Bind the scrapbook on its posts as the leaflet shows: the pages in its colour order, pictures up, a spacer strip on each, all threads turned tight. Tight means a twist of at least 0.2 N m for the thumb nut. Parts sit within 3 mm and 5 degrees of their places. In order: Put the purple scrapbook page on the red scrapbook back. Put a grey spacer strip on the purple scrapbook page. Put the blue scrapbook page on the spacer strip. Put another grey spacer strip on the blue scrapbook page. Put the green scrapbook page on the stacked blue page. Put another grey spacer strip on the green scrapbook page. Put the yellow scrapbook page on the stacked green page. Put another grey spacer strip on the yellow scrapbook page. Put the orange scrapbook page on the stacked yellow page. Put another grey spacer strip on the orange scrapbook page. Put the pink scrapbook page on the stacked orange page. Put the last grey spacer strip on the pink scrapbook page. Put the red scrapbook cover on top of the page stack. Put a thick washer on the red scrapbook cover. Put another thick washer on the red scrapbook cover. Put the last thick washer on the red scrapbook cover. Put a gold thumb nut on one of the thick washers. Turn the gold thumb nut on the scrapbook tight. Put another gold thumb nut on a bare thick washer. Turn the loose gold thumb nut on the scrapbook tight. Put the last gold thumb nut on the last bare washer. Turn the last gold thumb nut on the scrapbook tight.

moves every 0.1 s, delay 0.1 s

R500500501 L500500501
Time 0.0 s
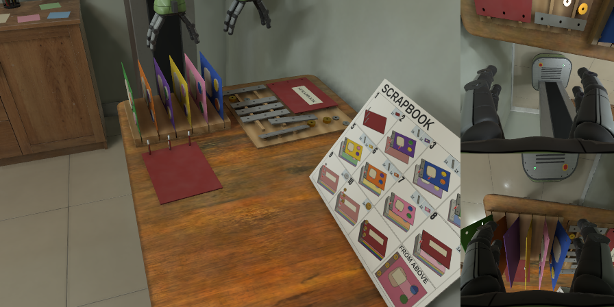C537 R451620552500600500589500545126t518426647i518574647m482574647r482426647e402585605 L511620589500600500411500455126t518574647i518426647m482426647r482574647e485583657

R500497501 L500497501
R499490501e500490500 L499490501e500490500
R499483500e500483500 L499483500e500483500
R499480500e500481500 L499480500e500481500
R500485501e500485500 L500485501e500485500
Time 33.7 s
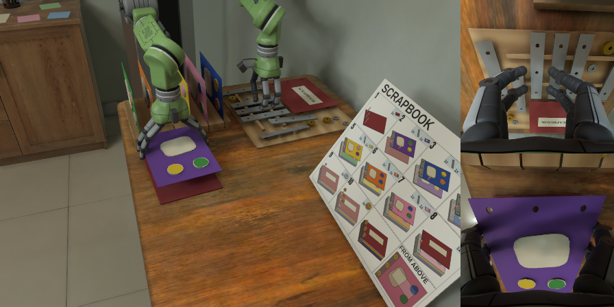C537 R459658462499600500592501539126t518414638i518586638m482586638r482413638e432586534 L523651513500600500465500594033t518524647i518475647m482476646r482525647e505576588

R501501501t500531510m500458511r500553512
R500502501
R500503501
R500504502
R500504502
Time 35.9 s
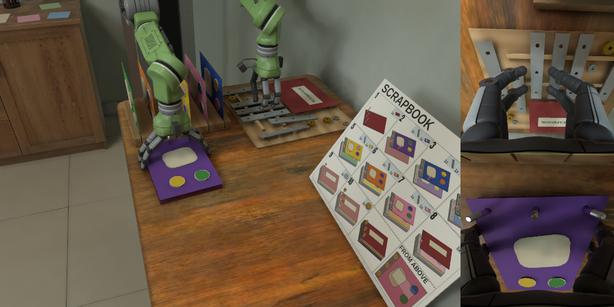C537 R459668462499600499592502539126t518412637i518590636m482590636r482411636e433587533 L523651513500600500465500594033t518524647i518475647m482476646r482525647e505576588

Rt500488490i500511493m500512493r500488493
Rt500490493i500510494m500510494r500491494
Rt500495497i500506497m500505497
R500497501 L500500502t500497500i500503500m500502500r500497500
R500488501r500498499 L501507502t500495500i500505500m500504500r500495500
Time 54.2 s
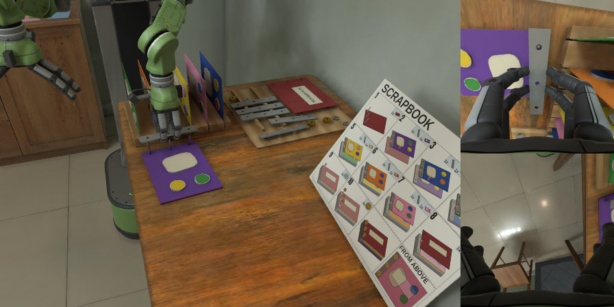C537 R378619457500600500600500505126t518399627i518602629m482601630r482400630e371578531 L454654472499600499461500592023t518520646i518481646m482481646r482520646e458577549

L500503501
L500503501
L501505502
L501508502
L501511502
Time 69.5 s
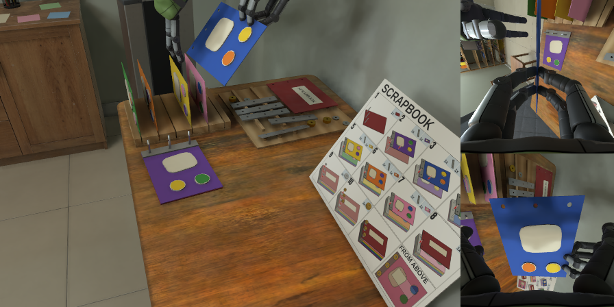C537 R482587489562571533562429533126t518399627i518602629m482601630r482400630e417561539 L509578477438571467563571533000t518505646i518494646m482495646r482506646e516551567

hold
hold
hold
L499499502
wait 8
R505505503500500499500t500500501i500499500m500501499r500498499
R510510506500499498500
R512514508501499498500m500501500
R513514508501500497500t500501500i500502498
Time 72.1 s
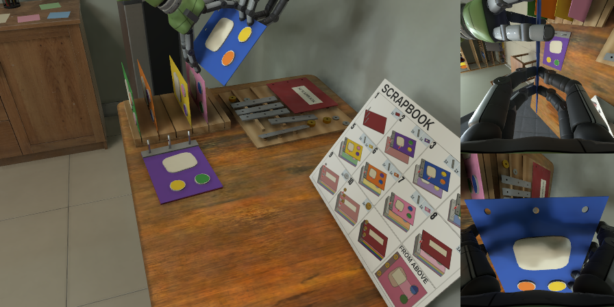C537 R489595493565567535559426533126t518410636i518591635m482591636r482408635e418568541 L509578478438571467563570533000t518505646i518494646m482495646r482506645e516551567

Rt500503501i500494503m500493503r500505502
Rt500513505i500478509m500476509r500519508
Rt500524509i500459513m500458513r500536512
Rt500529510i500455512m500454512r500544513
hold
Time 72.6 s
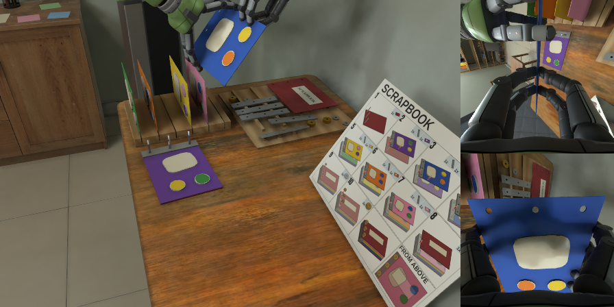C537 R489595492566567535559426533126t518413638i518586638m482585638r482412637e418568541 L509579478438571467563570533000t518506646i518494646m482494646r482506645e516551567

R500500501500500500500r500543512
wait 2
Lt500480488i500530480m500530481r500472482
Lt500493497i500511495m500511495r500490495
Lt500501500i500499500m500499500r500501500
Lt500501500
Lt500501500i500498500m500499500r500501500
Lt500501499i500498499m500498499r500501499
Lt500505500i500494500m500493500r500505500
Lt500508499i500493500m500491499r500508500
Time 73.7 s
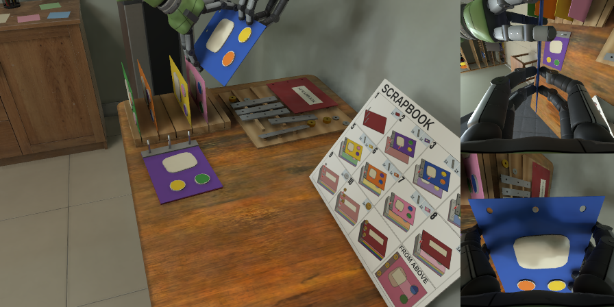C537 R489595492566567535558426532126t518413638i518585638m482585638r482413637e418568541 L509578478438571467563571533002t518509646i518492646m482492646r482509646e516551567

R499499502 Lt500507500m500493500r500509500
Lt500503500i500496500r500505500
Lr500501501
hold
R500499501
Lr500499500
Rt500529510i500459511
R498500501
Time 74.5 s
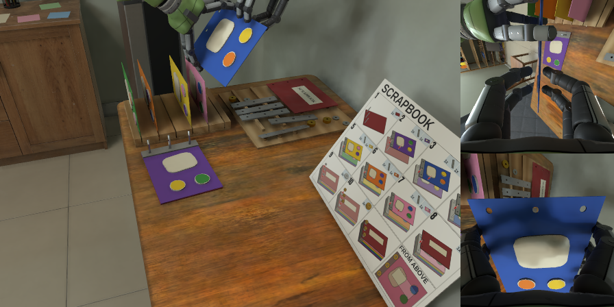C537 R489595493565567535559426532126t518413638i518585638m482585638r482413637e418568541 L509578478438571467563571533016t518516646i518484646m482484646r482516647e516551567

R494506498
R488514495
R483522490499500503500
R480528486497501507500 L499500502500499500500t500503500i500496500m500497500r500503499
R480530483494501512500 L500504505502497499500t500509500i500491500m500491500r500509499
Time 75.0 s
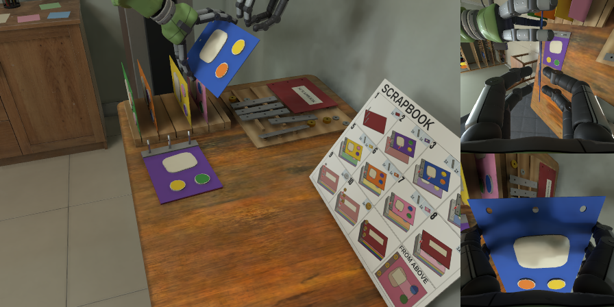C537 R484602489564569534561428533126t518413638i518585638m482585638r482413637e417569540 L509578478438571467563571533016t518516646i518484646m482484646r482516647e516551567

R481530483493502515500 L500510510504494499500t500512500i500488500m500488500r500512500
R483529482492502516500 L501515516505491498500t500509500
R484529483491502516500 L501519520507488497500
R483529482491502517500 L502522523508487497500
R483529482491503517500 L501524523508486497500
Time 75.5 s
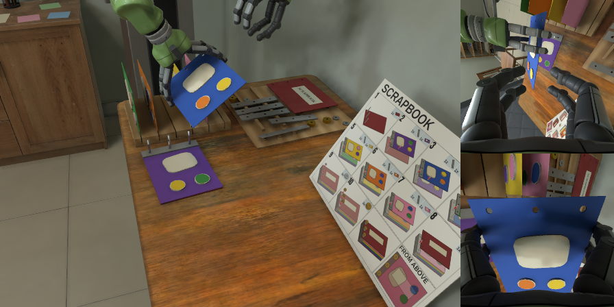C537 R474619479544587523578450539126t518413638i518585638m482585638r482413637e418572536 L509586484446576464559565549040t518528646i518472646m482472646r482528647e513557574

R483531482491503517500 L502526523509485497500
R483530482491502516500 L502526523509485497500
R483530481491502516500 L502525523510485497500
R484531482491502516500 L501525523510485497500
R486534484492502515500 L501525523509486496500
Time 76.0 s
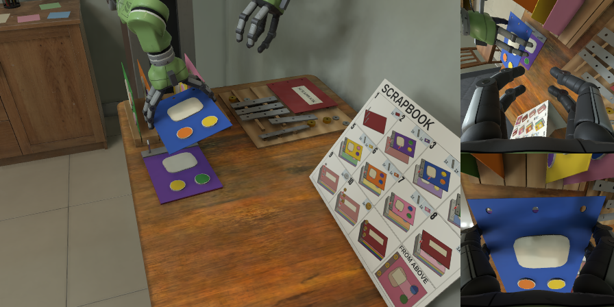C537 R464638467515599508590484540126t518413638i518585638m482585638r482413637e423577533 L511601497462585464543551575040t518528646i518472646m482472646r482528647e505568588

R488535487493502513500 L501525523509486496500
R491535491494501509500 L501522521508487497500
R494533495496501505500 L502520518507488497500
R498526499 L501515514506491498500
R500518500498500501500 L500510510504494499500
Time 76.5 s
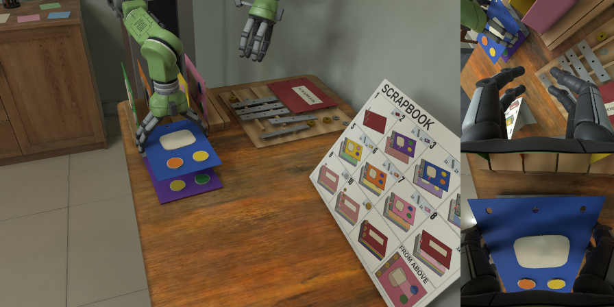C537 R459656462501600502592499539126t518413638i518585638m482585638r482413637e426581530 L512613507474591469527538589040t518528646i518472646m482472646r482528647e500572596

R500509501 L500505505502497499500
L500501502
R500500501t500530510i500460511m500457511r500543512
hold
hold
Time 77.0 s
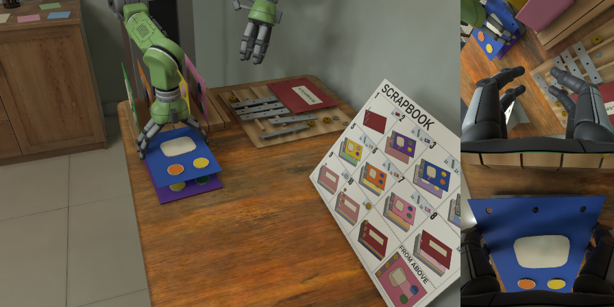C537 R459659462500600500592500539126t518413638i518585638m482585638r482413637e426581530 L512614508476592470524536590040t518528646i518472646m482472646r482528647e500573597

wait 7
R500499502500500501500
R500499502499501502500
R501501502
R500502502
R499502501
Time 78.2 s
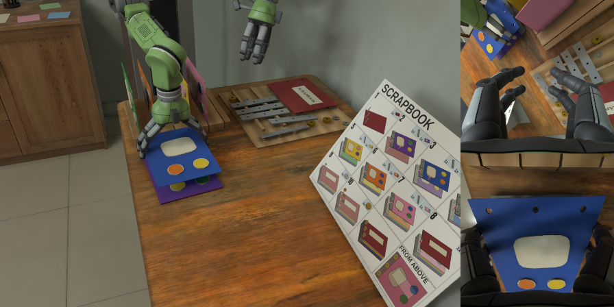C537 R459659462498600499592502538126t518413638i518585638m482585638r482413637e426581531 L512614508476592470525536590040t518528646i518472646m482472646r482528647e500573597

R499502501
R500503501
R500505501
R500508501
R500510501
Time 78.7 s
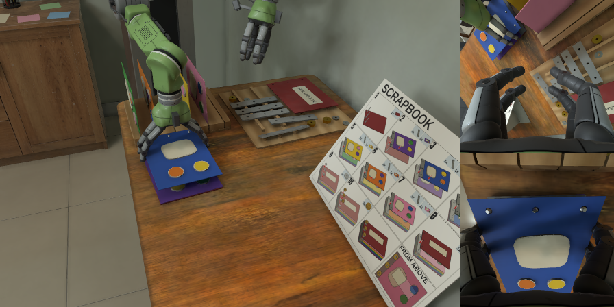C537 R459661462498600500592502539126t518413638i518585638m482585638r482413637e426582530 L512614508476592470525536590040t518528646i518472646m482472646r482528647e500573597

R500511501
R499511501
R499508501i500461511
R500504501
R500501501
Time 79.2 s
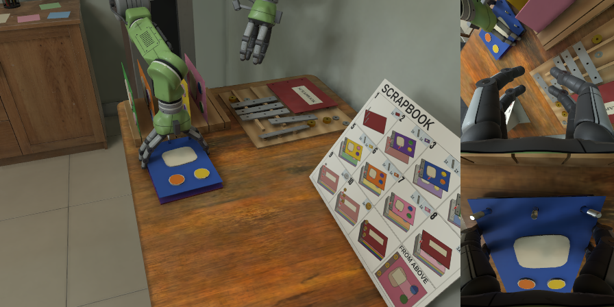C537 R459667462498600500592502539126t518413638i518585638m482585638r482413637e427582529 L512614508476592470525536590040t518528646i518472646m482472646r482528647e500573597

R500499501
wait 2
Rt500515507i500481508m500479509r500521509
Rt500499500i500500501m500500501r500500501
Rt500499499i500501499m500501499r500499499
Rt500499499i500501499m500501499r500499499
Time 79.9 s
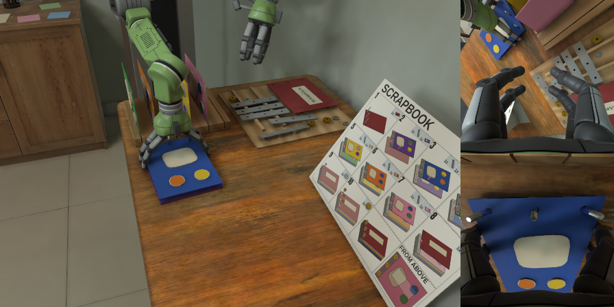C537 R459668462498600499592502539126t518412638i518587638m482587638r482412637e427582529 L512614508476592470525536590040t518528646i518472646m482472646r482528647e500573597

Rt500499499i500501499m500501499r500499499
Rt500498498i500502499m500502499r500498499
Rt500490491i500511494m500511494r500489494
Rt500490491i500513492m500512493r500489493
Rt500493494i500508495m500509495r500493496
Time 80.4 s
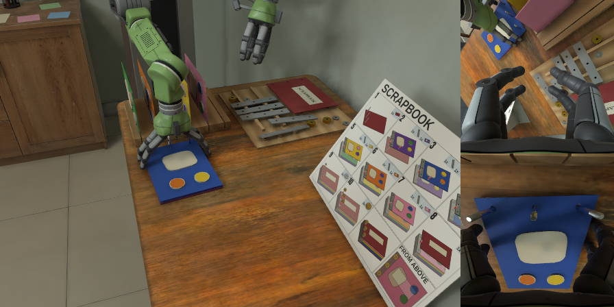C537 R459668462498600499592502539126t518408634i518592635m482591635r482407634e427582529 L512614508476592470525536590040t518528646i518472646m482472646r482528647e500573597

Rt500498499m500503498
R500493501 L500502503501499500500
R500483501 L500507507502496499500
R499471501i500502499 L500512512504493498500
R498460501 L501517517506490497500
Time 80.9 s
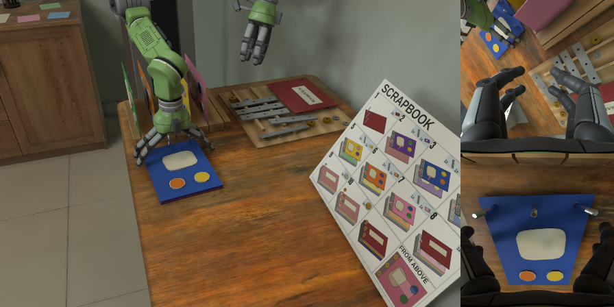C537 R460663462498600499592502539126t518401628i518598631m482600630r482400630e426582531 L512616509477593471521534592040t518528646i518472646m482472646r482528647e499574599

R492456498496500498500t500498498i500504497m500503498r500498498 L502520519507487497500
R482459494490500495500 L502523521508486497500
R474465491487500492500t500499499r500498499 L501524522508485497500
R471469489485500491500i500501499 L501525522509485496500
R471470488484500491500r500499499 L501525521509485496500e496508508
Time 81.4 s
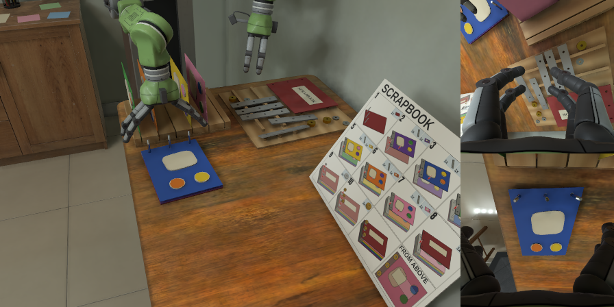C537 R454644459505599487592500538126t518400627i518601629m482603628r482399629e419584539 L514627518487597479502522598040t518528646i518472646m482472646r482528647e496576604

R471471489484500491500e488508513 L502525521509486497500e496509507
R471471488484500491500e481513522 L502525522508486497500e498504503
R471471488483500491500 L503524521508485497500
R472474490484500492500t500499500 L502525520508486497500
R475475490485500492500 L502524517507488497500
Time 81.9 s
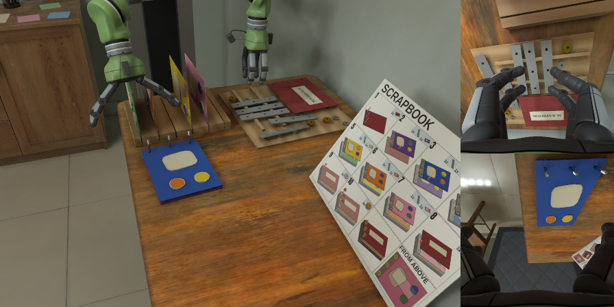C537 R439629452521589460592496539126t518400627i518601629m482603628r482399629e408591550 L515640530496600493476506597040t518528646i518472646m482472646r482528647e494579608

R479480492488500494500 L501523513505492497500
R485485495491500495500 L501519507502496499500
R492491497494500497500 L500513503
R497496499 L500506501500500500500
hold
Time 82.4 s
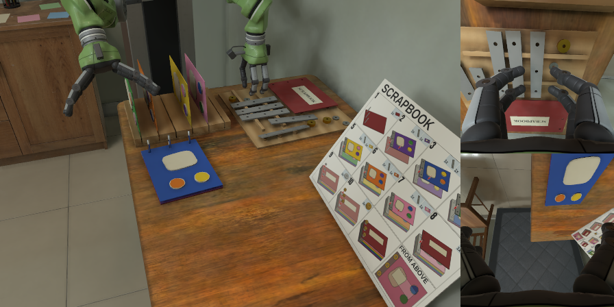C537 R430619447531577444591493541126t518399627i518601629m482603628r482399629e404593556 L515651535500600500464500593040t518528646i518472646m482472646r482528647e494581609

hold
L500499501
hold
hold
L501499500
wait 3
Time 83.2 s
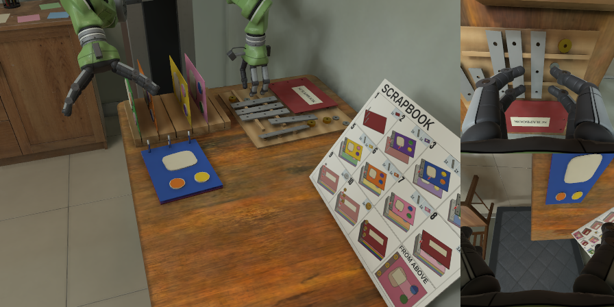C537 R430619447530577443591494541126t518399627i518601629m482603628r482399629e404593556 L516651535500600500464500593040t518528646i518472646m482472646r482528647e494582609

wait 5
L499508502t500499500i500501500m500501500r500499500
L499516503t500496499i500506499m500506499r500493499
L499519504t500499500i500501500m500502500r500499500
L500518503500500499500t500497499i500504499m500504499r500495499
L500515502t500501501i500499501m500499501r500502501
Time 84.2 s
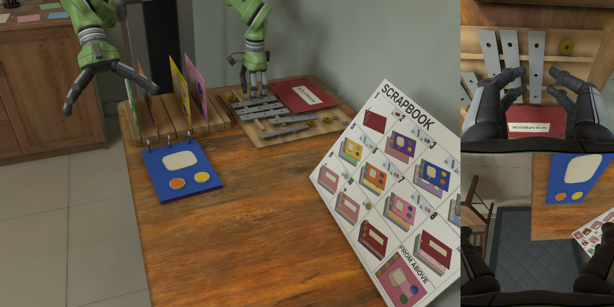C537 R430619447530577443591494541126t518399627i518601629m482603628r482399629e404593556 L515657536500600500464500593035t518526646i518475646m482475646r482524646e494583609

L499512502i500499501
L499507503m500498501
L498504505r500501500
L498503506
L498503506
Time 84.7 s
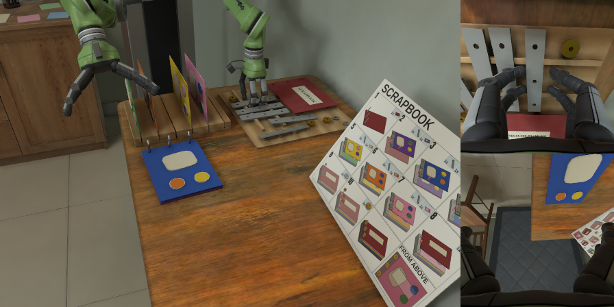C537 R430619447530577443591494541126t518399627i518601629m482603628r482399629e404593556 L515662536501600500464500593037t518527647i518474647m482474647r482526647e494585609

hold
L500501502
Lt500497500i500503500m500503500r500497500
Lt500495500i500505500m500509500r500495500
Li500505500m500505500r500495500
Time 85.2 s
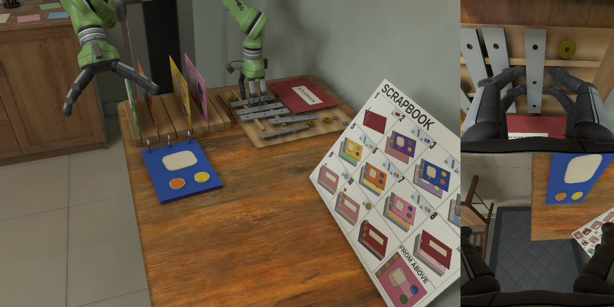C537 R430619447530577443591494541126t518399627i518601629m482603628r482399629e404593556 L514663538500600500464500593036t518525647i518474647m482474647r482526647e493586610

Lt500495500i500505500m500506500r500495500
Lt500495500i500505500m500505500r500495500
Lt500495500i500502500m500502500r500499500
Lt500497499i500505498m500505498r500495498
Lt500493497i500512495m500512495r500488495
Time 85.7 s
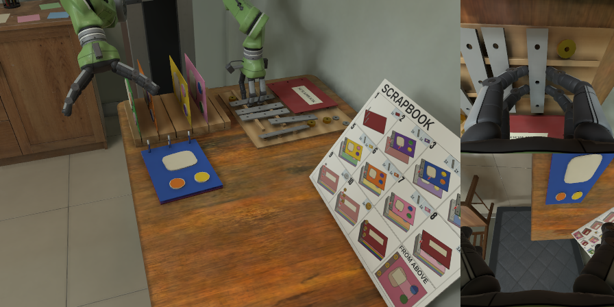C537 R430619447530577443591494541126t518399627i518601629m482603628r482399629e404593556 L514663538500600500464500593025t518520647i518479647m482480647r482521647e493586610

Lt500490496i500518493m500518493r500482493
Lt500489496
hold
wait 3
L500492501
L501482501
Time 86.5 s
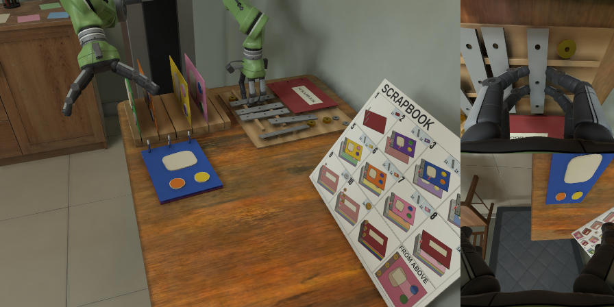C537 R430619447530577443591494541126t518399627i518601629m482603628r482399629e404593556 L514663538500600501464500593023t518519646i518481646m482481646r482520646e493585611

L503473503
Re500499500 L507469506e500493505
L513470511e501493506
L517475514e501494506
L515482512
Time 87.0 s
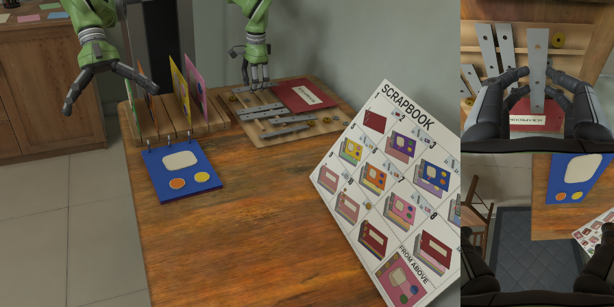C537 R430619447530577443591494541126t518399627i518601629m482603628r482399629e404593556 L517650540501600500464500593023t518519646i518481646m482481646r482520646e493582613

L511488509
R500499501 L506493505
hold
L500499501
hold
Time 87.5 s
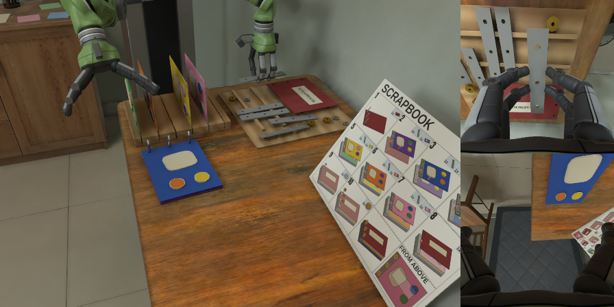C537 R430619447530577443591494541126t518399627i518601629m482603628r482399629e404592556 L522645544500600500464500593023t518519646i518481646m482481646r482520646e493581615

B500501499
B503503491
B508507475
B513512458
B518515444
B521517435
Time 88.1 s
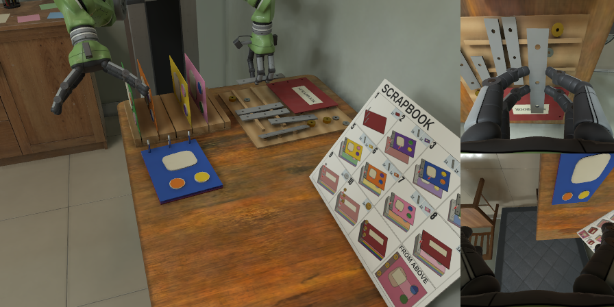C537 R422619447527577441594494534126t518399627i518601629m482603628r482399629e403592557 L520644537501600500471500596023t518519646i518481646m482481646r482520646e496580610

B522518432
B521518435
B519516442
B514512454
L499499502 B509508470
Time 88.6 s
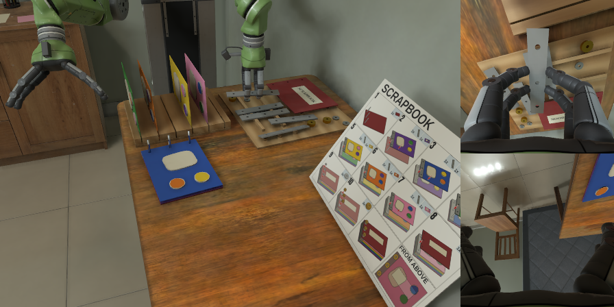C537 R393619449511577437599494510126t518399627i518601629m482603628r482399629e402592561 L512645512500600500495500600023t518519646i518481646m482481646r482520646e506580588

hold
hold
hold
hold
hold
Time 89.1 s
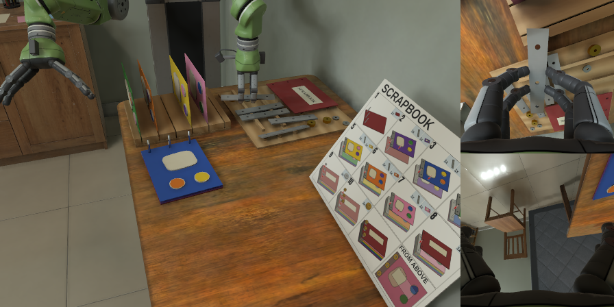C537 R389619450509576436600494507126t518399627i518601629m482603628r482399629e402592562 L509645509501600500499500600023t518519646i518481646m482481646r482520646e506580586

hold
hold
hold
hold
L498497491
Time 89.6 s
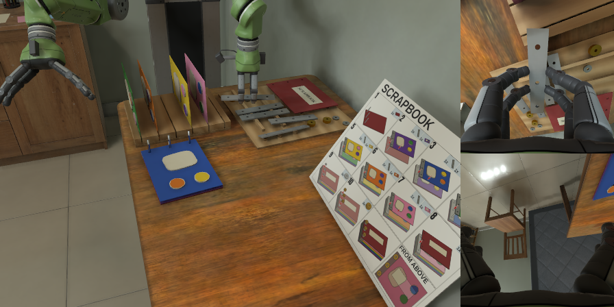C537 R389619450509577436600494507126t518399627i518601629m482603628r482399629e402592561 L509645509501600500499500600023t518519646i518481646m482481646r482520646e506581586

L495495478500499500500
L491493465
L488492456500498500500
L482491452499497500500
L475491453499496500500
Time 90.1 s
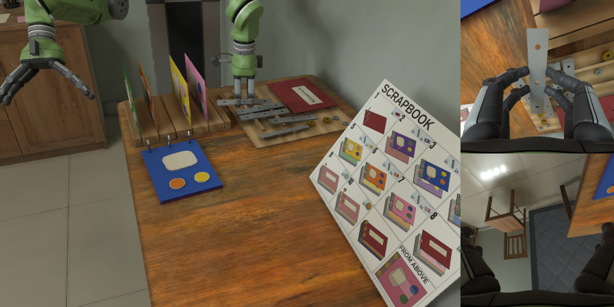C537 R389619450509577436600494507126t518399627i518601629m482603628r482399629e402592561 L506643495501600501497499600023t518519646i518481646m482481646r482520646e506578572

L468492457499495500500
L461494462499494500500
L455497468499493500500
L451498472498492501500t500489496i500515495
L448500478498491501500
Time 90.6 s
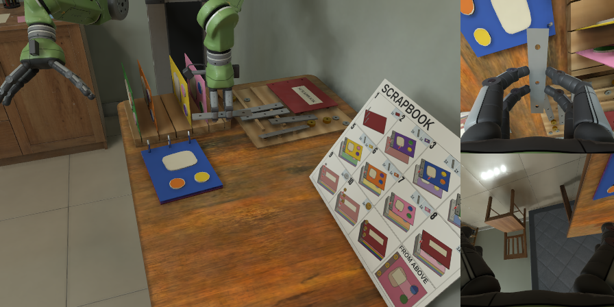C537 R389619450509577436600494507126t518399627i518601629m482603628r482399629e402592562 L489640473501600502487499599023t518519646i518481646m482481646r482520646e499570549

Re500499499 L447502485499491501500e474494478
Re500498499 L449505500499490500500e475503491
L452509514499489500500e478506504
Re500498499 L461519520499490501500e484509509
L474527518499492501500
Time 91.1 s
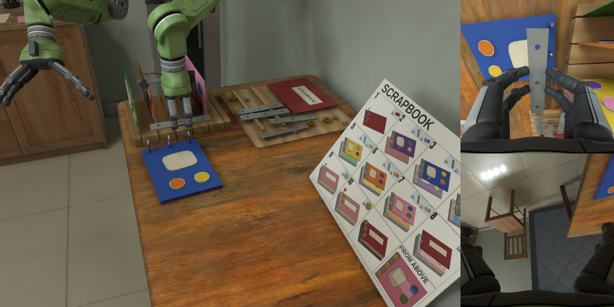C537 R389619450509577436600494507126t518399627i518601629m482603628r482399629e402592562 L462642468501600501470500595023t518519646i518480646m482481646r482520646e486567540

L487527511
L495521504
L500512501
hold
hold
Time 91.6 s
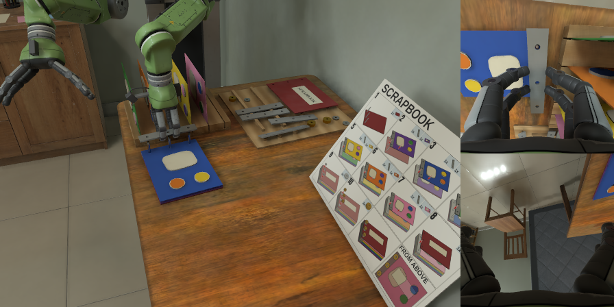C537 R389619450509577436600494507126t518399627i518601629m482603628r482399629e402592562 L454653472501600501463500593023t518519646i518480646m482481646r482520646e482571541

hold
hold
hold
hold
hold
hold
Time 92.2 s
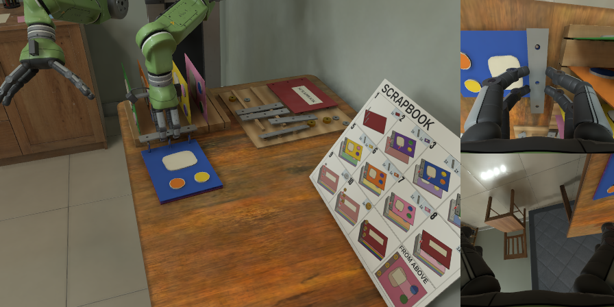C537 R389619450509577436600494507126t518399627i518601629m482603628r482399629e402592562 L454653472501600500464500593023t518519646i518480646m482481646r482520646e483572542

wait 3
L501500500
L501501500
L501502501
L501503502
L501503502
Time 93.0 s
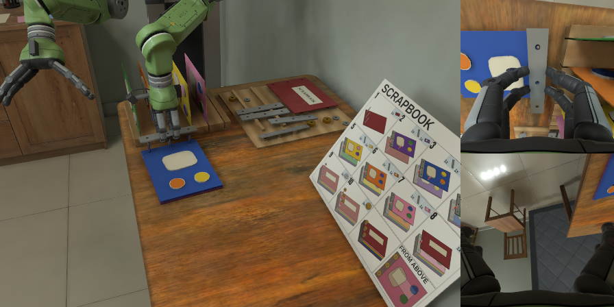C537 R389619450509577436600494507126t518399627i518601629m482603628r482399629e402592562 L454654472501600500464500593023t518519646i518480646m482481646r482520646e482572541

L501504501
L501505501
L501508501
L501511501
L501512502
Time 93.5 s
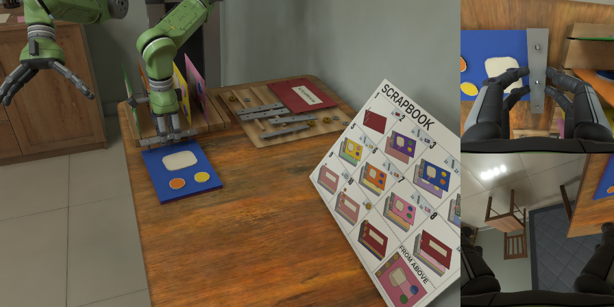C537 R389619450509577436600494507126t518399627i518601629m482603628r482399629e402592562 L454657472501600500464500593023t518519646i518480646m482481646r482520646e482572541

L501512502
L501510502
L500505500
R501499501
hold
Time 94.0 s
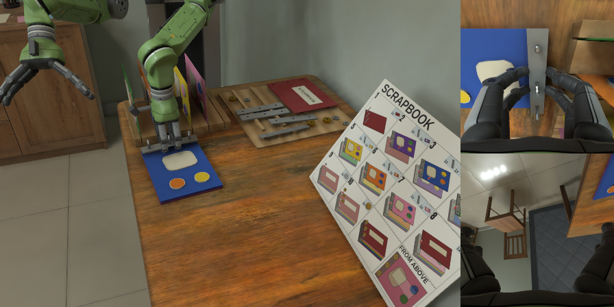C537 R389619450509577436600494507126t518399627i518601629m482603628r482399629e402592562 L454663472501600501464500593023t518519646i518480646m482481646r482520646e482573539

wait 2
Lt500494498i500508498m500509497r500492498
Lt500499500i500501500m500501500r500499500
Lt500501500i500499500m500499500r500501500
Lt500502500i500499500m500498500r500501500
Lt500502500i500498500m500498500r500502500
hold
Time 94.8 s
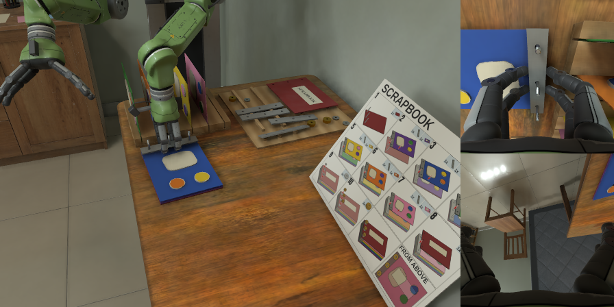C537 R389619450509577436600494507126t518399627i518601629m482603628r482399629e402592562 L454663472501600500464500593027t518521646i518478647m482479647r482522647e482573539

Lt500501500
Lm500498500
L501493502t500501500i500499500
L501483502t500501500
L500470501500501500500t500495500i500506500m500505500r500495500
